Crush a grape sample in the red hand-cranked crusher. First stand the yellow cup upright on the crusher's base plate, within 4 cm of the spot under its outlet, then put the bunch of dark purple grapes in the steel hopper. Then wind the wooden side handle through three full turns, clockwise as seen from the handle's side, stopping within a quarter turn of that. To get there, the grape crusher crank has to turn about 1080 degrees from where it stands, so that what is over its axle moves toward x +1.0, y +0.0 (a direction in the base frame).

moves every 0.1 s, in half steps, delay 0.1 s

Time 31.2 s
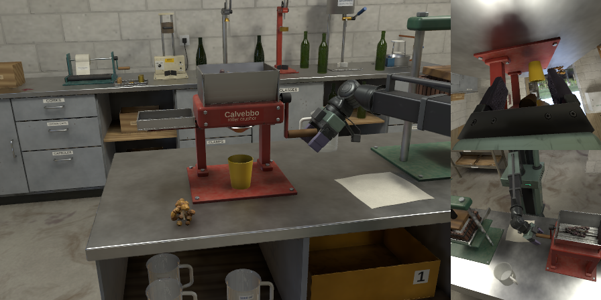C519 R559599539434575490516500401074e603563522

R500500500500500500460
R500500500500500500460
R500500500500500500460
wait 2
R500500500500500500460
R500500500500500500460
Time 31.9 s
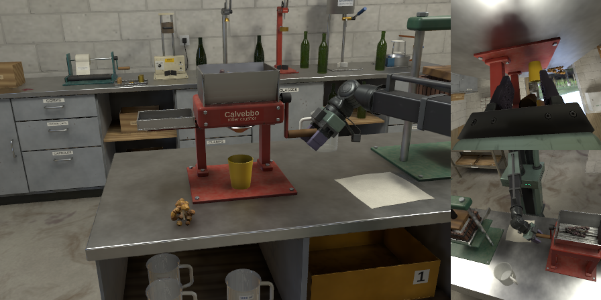C519 R559599539434575490516500401034e603563522

R500500500500500500466
hold
hold
R502500496
R504498472500500502500
R508490441499500508500
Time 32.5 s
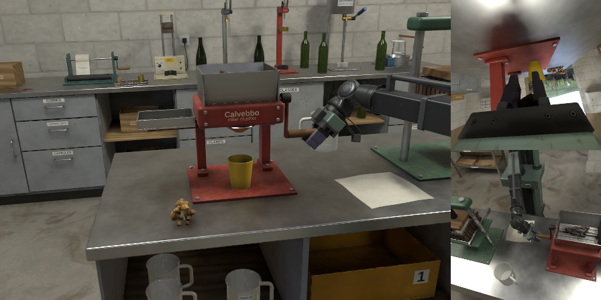C519 R559599537434575489516499401024e603563521

R510468411498500526500
R509440397499500544500
R506414403496500558500
R505394422492500569500
R504376444491500577500
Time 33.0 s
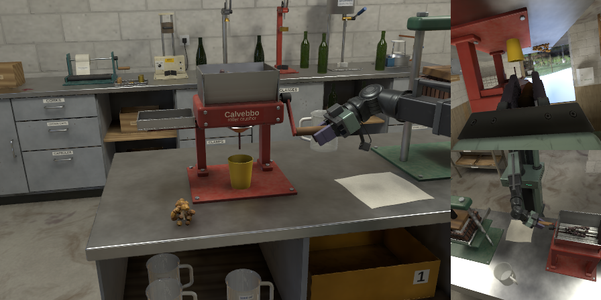C519 R559583516410542485516499401024e616563501

R504364466489500581500
R503358492489500583500
R505358516487500583500
R505364540489500581500
R506376562489500577500
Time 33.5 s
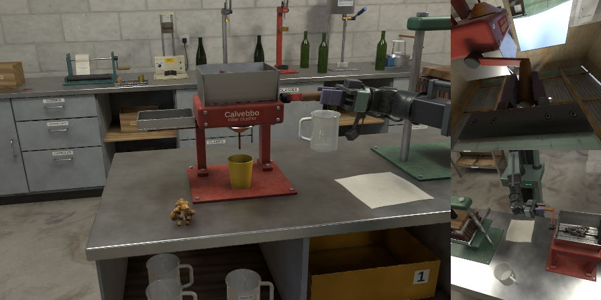C519 R559549513405473485516500401024e618563499

R505390582489500571500
R502410598490500563500
R497438610493502547500
R494464621498502530500
R488496625500500506500
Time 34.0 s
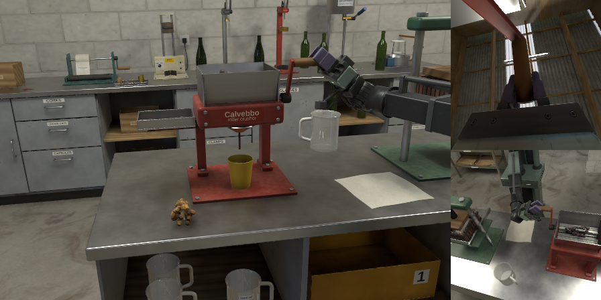C519 R558529535428431489516499401024e606563519

R482526621505500484500
R479556614510502463500
R479582602510502445500
R481606581514500433500
R486624561513502425500
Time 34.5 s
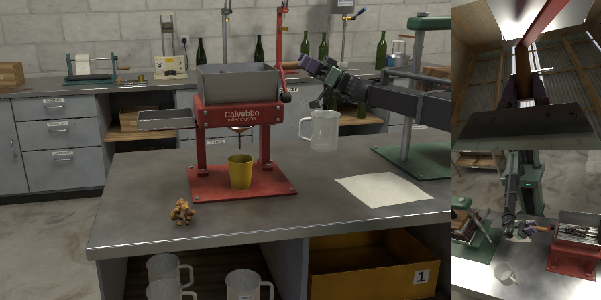C519 R553544561408463485516499401024e607563545

R492634535515502421500
R499640512515500419500
R507640488515500419500
R514636469515500421500
R519626449513500423500
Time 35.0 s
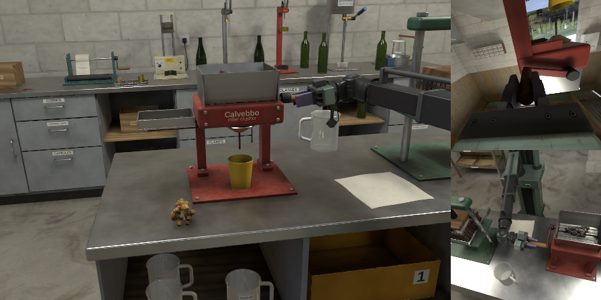C519 R552578562406531484516499401024e608563547

R524612434513502427500
R527592420512502437500
R526570408511500449500
R523542396508500467500
R519514391503500488500
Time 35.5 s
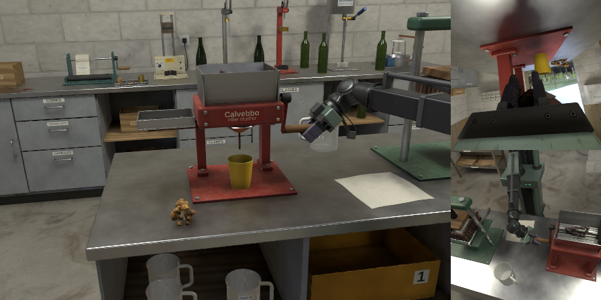C519 R559598542432572488516499401024e604563525

R513482387501500514500
R509450385498502536500
R503422398496500556500
R502398414494500569500
R500380438491500575500
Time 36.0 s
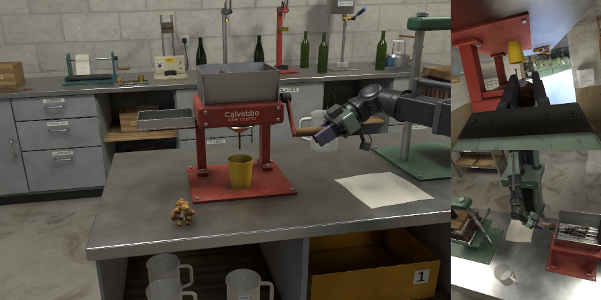C519 R560584516411543485516499401024e616563501

R500368462491500579500
R501358486489500583500
R503358510487500583500
R502364536489500581500
R502376556489500577500
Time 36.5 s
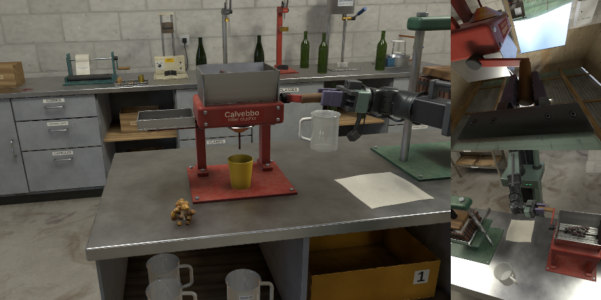C519 R559550513405475484516500401024e618563499

R501390578489502571500
R500408592490502563500
R498434600493500549500
R496458594498500534500
R498480564499500518500
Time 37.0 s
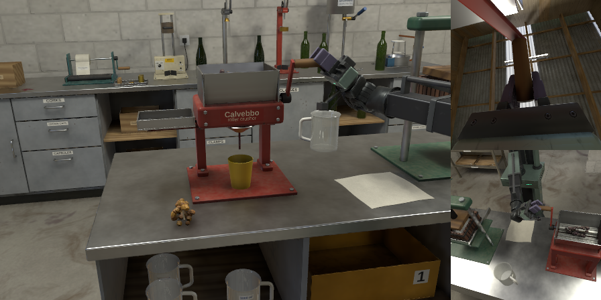C519 R559529532428432489516499401023e607563516

R500494532
R501500516
hold
R501500516
R497502540
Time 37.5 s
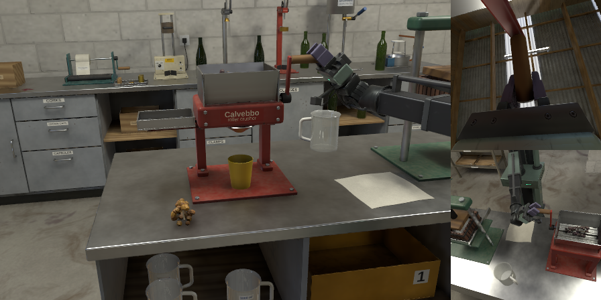C519 R559528535429430490516498401023e605563519

R491506571504500496500
R484528597507500482500
R479552608510500465500
R477580602511502447500
R479602586514502435500
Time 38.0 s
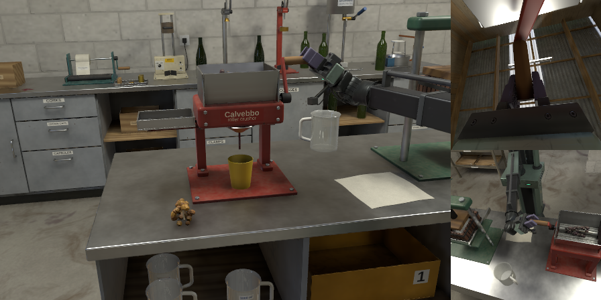C519 R554537556415449487516499401023e606563540

R484620563513500427500
R489634543515502421500
R495644516515500417500
R504644494515500417500
R510640471515500417500
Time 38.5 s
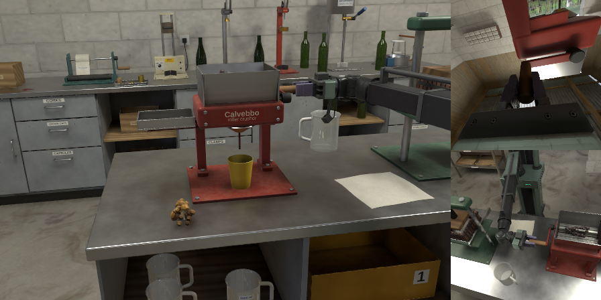C519 R552570564402514484516500401024e609563549

R517628453513502421500
R522614436515500427500
R525598422514500433500
R526576410510500445500
R524552400509500459500
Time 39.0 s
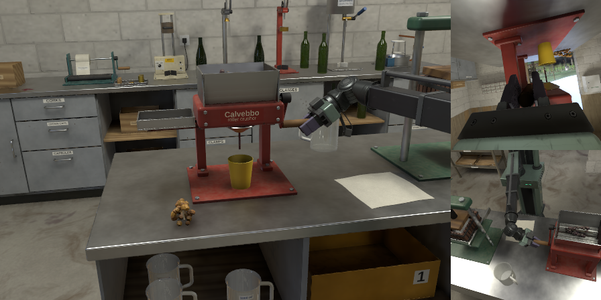C519 R557596547427568488516499401024e604563531

R519520393503500484500
R515492387501500508500
R509456387498500534500
R505424393495500552500
R500400414494500567500
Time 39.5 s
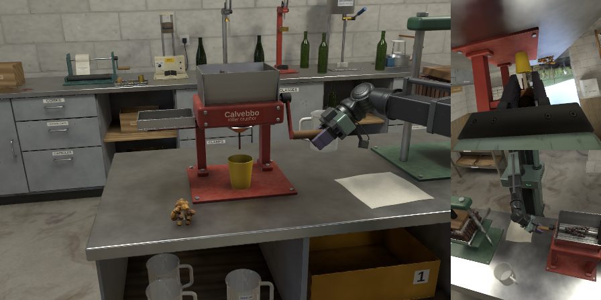C519 R560591521418556486515498401024e612563505

R500382434493500575500
R499370460491502579500
R501360482489500583500
R503360510487500581500
R502362532489500581500
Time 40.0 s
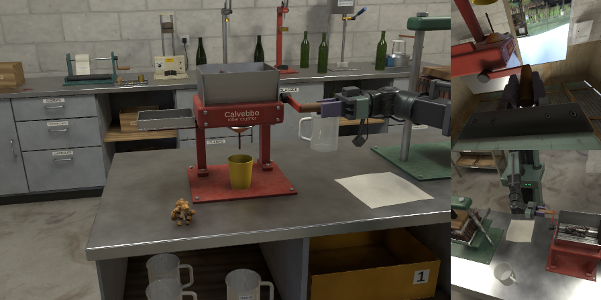C519 R559558511402491484516500401024e619563497

R504372556489500579500
R503386576489500573500
R500406594490500563500
R497430606491500553500
R492458619496500534500
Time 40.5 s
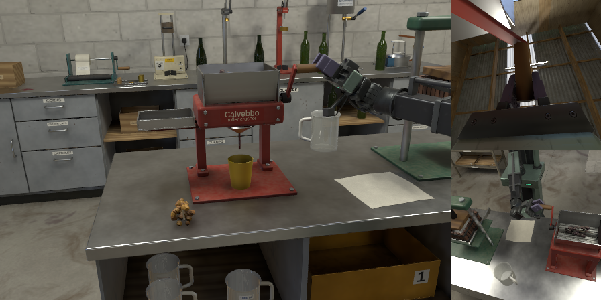C519 R559531528424436489515499401024e608563512

R488486625
R482520621505500490500
R478550618510500467500
R479578602511502447500
R479602586512502435500
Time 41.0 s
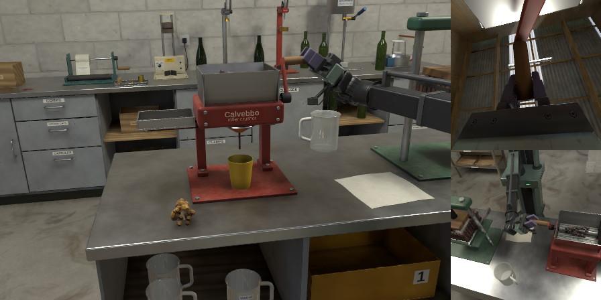C519 R554537556415449487516499401023e606563540

R484622565513500427500
R489636543515500421500
R497644518515500417500
R504644494515502417500
R510638471515500419500
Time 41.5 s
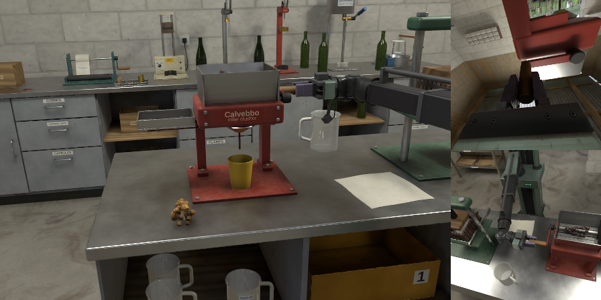C519 R552570564402515485516500401023e609563549

R517630453513500421500
R522616434513500425500
R525598422514500433500
R526576408510500445500
R524552400509500459500
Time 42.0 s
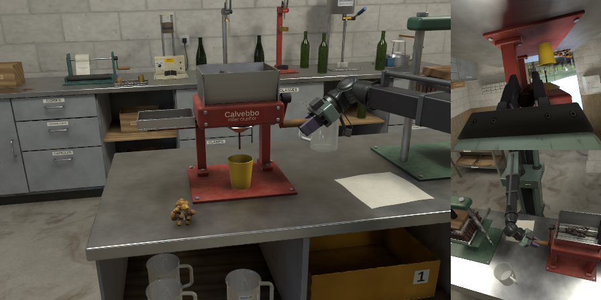C519 R557596547428568488516499401023e604563531

R518526407
R513506421504500496500
R507498447
hold
hold
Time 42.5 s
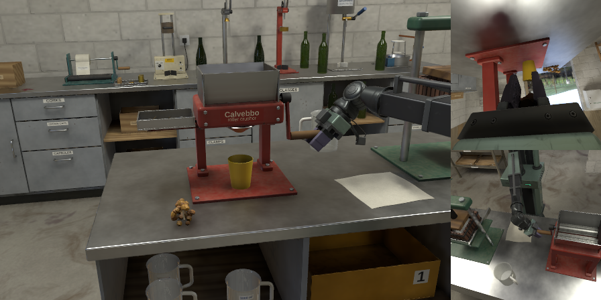C519 R560599532433573489516500401023e605563515

hold
R500500500500500500500
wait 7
R500500500500500500540
R500500500500500500540
R500500500500500500540
R500500500500500500540
R500500500500500500537
hold
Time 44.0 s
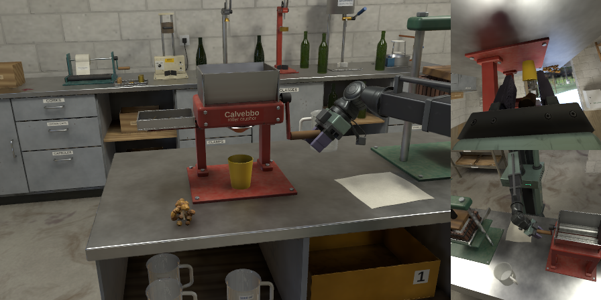C519 R560598532433573489516500401054e606563515

hold
hold
hold
hold
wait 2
R516482501507512516524
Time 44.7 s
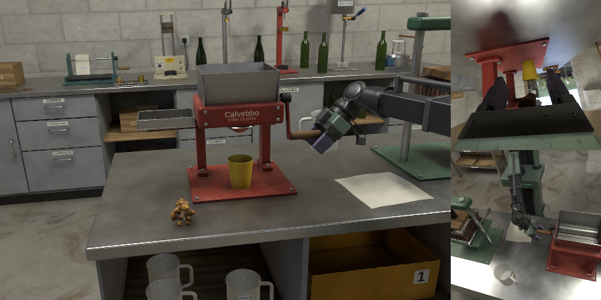C519 R560598532433573489516500401070e606563515

R532460498512524533500
R546440475511524543500
R549434451505514548500
R543438421495496542500
R534448404488482535500
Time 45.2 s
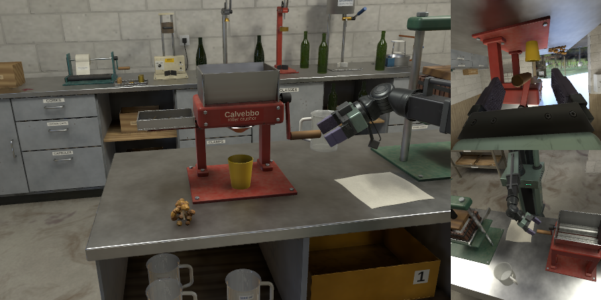C519 R569587527414551504500508400092e622563502

R522460408488476525500
R517470425489478517500
R509484457493486510500
R503492486
R500498498
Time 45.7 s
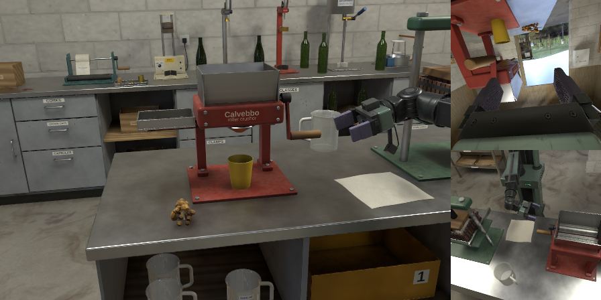C519 R575578506406531486515500401094e631563490

hold
hold
hold
hold
hold
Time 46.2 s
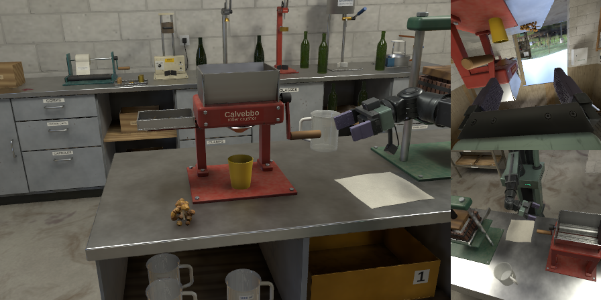C519 R575578506406531486515500401094e631563490

hold
hold
hold
hold
hold
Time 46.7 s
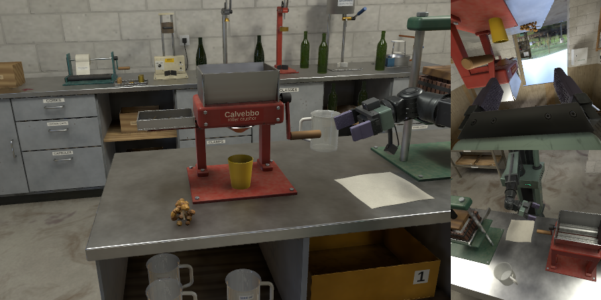C519 R575578506406531485515500401094e631563490

done
